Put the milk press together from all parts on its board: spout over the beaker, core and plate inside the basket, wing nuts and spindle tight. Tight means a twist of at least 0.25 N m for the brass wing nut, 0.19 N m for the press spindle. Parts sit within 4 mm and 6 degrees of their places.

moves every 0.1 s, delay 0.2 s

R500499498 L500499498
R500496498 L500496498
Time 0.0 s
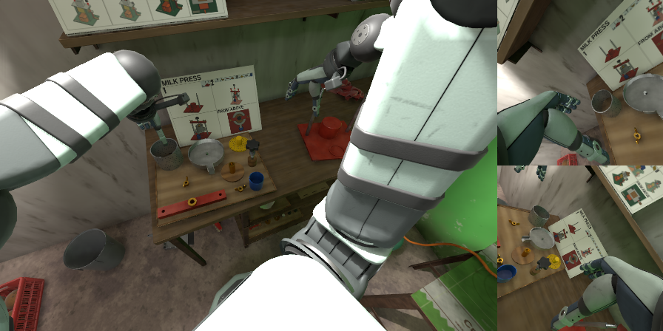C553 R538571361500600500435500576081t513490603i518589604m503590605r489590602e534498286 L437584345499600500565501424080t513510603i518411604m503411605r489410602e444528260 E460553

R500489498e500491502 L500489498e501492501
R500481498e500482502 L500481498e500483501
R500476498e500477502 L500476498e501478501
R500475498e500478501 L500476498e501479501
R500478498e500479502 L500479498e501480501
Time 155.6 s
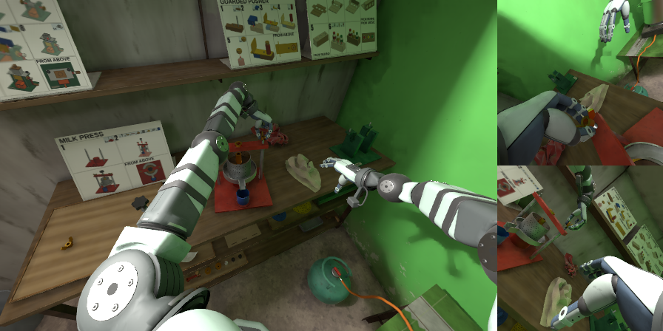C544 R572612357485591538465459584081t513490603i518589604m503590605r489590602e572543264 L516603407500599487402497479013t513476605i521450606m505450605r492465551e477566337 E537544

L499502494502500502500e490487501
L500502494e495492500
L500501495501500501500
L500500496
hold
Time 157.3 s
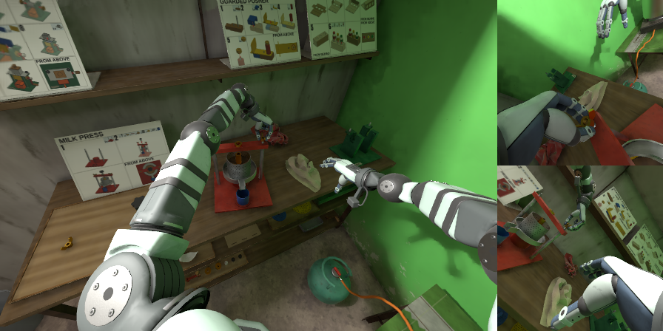C544 R572612357485591538465459584081t513490603i518589604m503590605r489590602e572542264 L516605407497599489402495479013t513476605i521450606m505450605r492465551e472560337 E537544

L499505495t501494498i498505498r500500499
Lt501493498
L500501495m500503499
L499501495
Lt502493499
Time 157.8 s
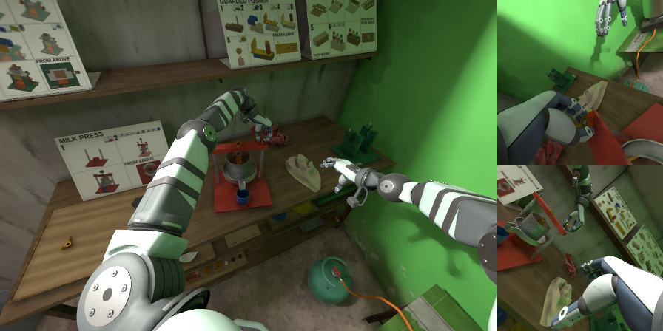C544 R572612357485591538465459584081t513490603i518589604m503590605r489590602e572542264 L516607407498599490402496479013t512476604i520450605m505450605r492465550e471559337 E537544

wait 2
Lt501497499i500502499m500502499
Lt500500499i500501500m500501500
Lt500501500i500499500m500499500
Lt500501500
Lt500501500i500499500m500499500
Lt500501500i500499500m500499500
Lt500505500i500494500m500495500
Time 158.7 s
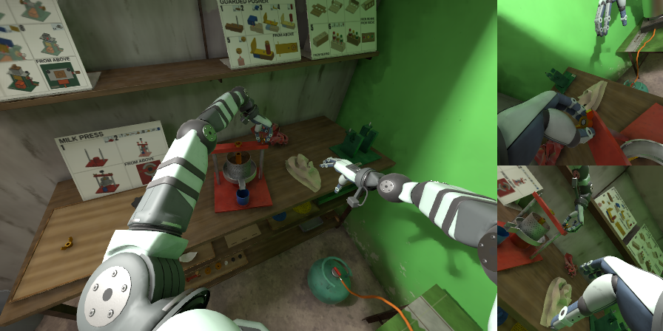C544 R572612357485591538465459584081t513490603i518589604m503590605r489590602e572542264 L516608407498599489402496479018t512478604i520447605m505447606r492465550e470559337 E537544

Lt501508500i500490500m500489499r500501503
Lt501510500i500488500m500486499r500501504
Lt501511500i500488500m500488500
Lt500510500i500489500m500490500r500500503
Lt500506500i500493500
Lm500497500
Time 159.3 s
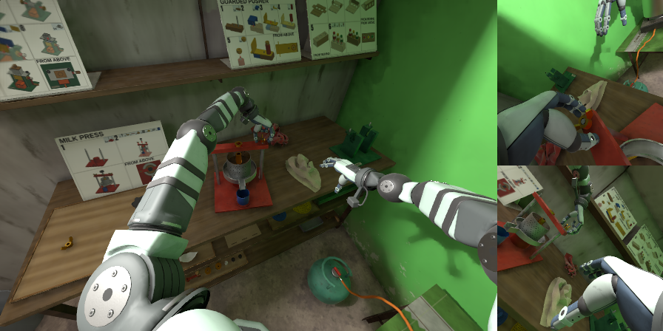C544 R572612357485591538465459584081t513490603i518589604m503590605r489590602e572543264 L516608407498599489402496479049t512492605i520430606m505430605r492466555e471559337 E537544

hold
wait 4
L500499497
hold
hold
hold
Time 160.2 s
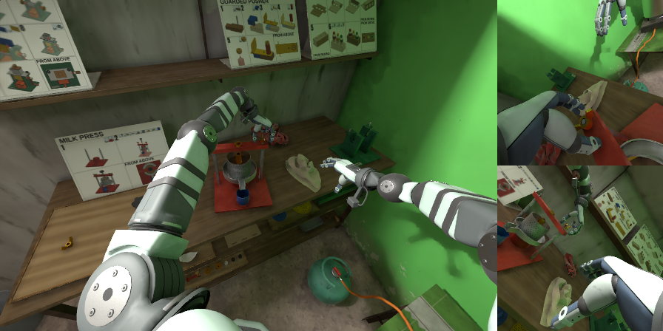C544 R572612357485591538465459584081t513490603i518589604m503590605r489590602e572543264 L516608407498599489402496479052t512493604i520429606m505428605r492466555e471559337 E537544

hold
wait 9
L500495499503492499500
L501492502506485499500
L499491503507481499500
L500495505507482500500
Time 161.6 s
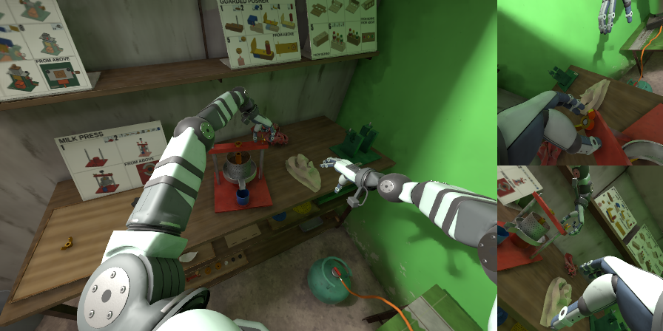C544 R572612357485591538465459584081t513490603i518589604m503590605r489590602e572542263 L516606408500600494406498465052t512493604i520429606m505428605r492466555e467552336 E537544

L503497510505482500500
L508498515503481500500
L514499518501481500500
L520499515500482500500
L523499503500482500500
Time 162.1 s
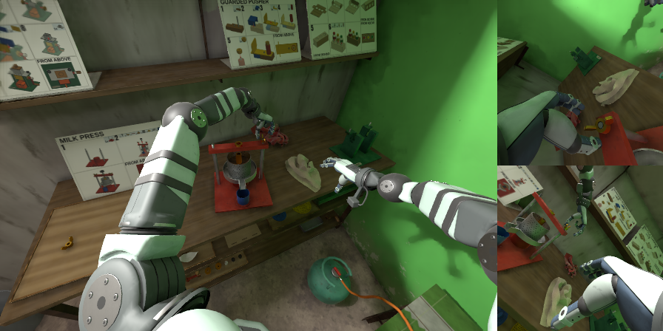C544 R572612357485591538465459584081t513490603i518589604m503590605r489590602e573543264 L520605416501600500423500436053t512495604i520429606m505428605r492466555e470548335 E537544

L522498490500482500500t501497500
L512498479500481500500t502495500
L501499472501481500500t504495501
L485500474501481500500t505498501e481477493
L474500481500482500500e478486496
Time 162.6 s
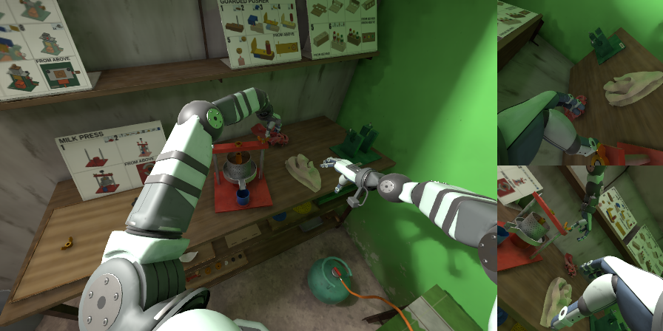C544 R572612357485591538465459584081t513490603i518589604m503590605r489590602e572542263 L526605412501600500446500416049t511490604i520429606m505428605r492466555e474542331 E537544

L468500496500487500500t502503500
L471499509500492500500t500504500
L480499520500494500500t498504499
L493499525500494501500t496503499
L508498524500495501500t495501499
